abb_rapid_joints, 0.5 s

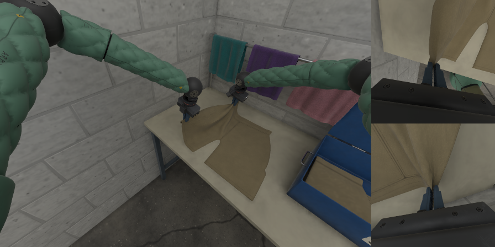R joints 95 34 -123 70 -85 51 -96, 1003 -325 115, 25 0 -97, 71 68 18, 5. L joints 108 16 -127 100 -88 62 34, 773 -3 184, 14 13 -98, -71 -68 -19, 6. Torso joints 796. Base. Head 0 43. Camera 152 -2 740, 72 0 -69, 0 -100 0
T_ROB_R: MoveAbsJ [95.0,34.5,-123.3,70.4,-84.7,50.5,-96.1], vmax, fine, tool0;
T_ROB_R: g_MoveTo 5.2;
T_ROB_L: MoveAbsJ [107.8,16.4,-127.3,100.3,-88.0,61.7,33.8], vmax, fine, tool0;
T_ROB_L: g_MoveTo 5.6;
Set_torso [796.3];
Set_base [0.0,0.0,0.0];
Set_head [0.1,42.9];

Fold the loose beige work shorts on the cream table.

T_ROB_R: MoveAbsJ [96.7,41.4,-123.2,78.4,-88.2,44.8,-93.5], vmax, fine, tool0;
T_ROB_R: g_MoveTo 4.1;
T_ROB_L: MoveAbsJ [110.9,10.8,-126.8,105.5,-90.8,65.1,44.7], vmax, fine, tool0;
T_ROB_L: g_MoveTo 6.7;
Set_base [-0.1,0.0,0.0];
